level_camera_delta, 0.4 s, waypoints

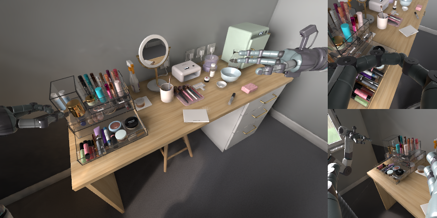R 239 204 382, -99 7 12, 13 21 97, 126, tips 0 -75 146, 12 74 147, -12 74 147. L -345 288 298, 55 46 70, 80 -3 -60, 36, tips 0 28 145, 12 14 124, -12 -64 146. Camera 622, -4 70 71, 100 5 0

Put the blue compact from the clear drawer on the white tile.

R500500500 L556612599459487522501i500500500m500500500
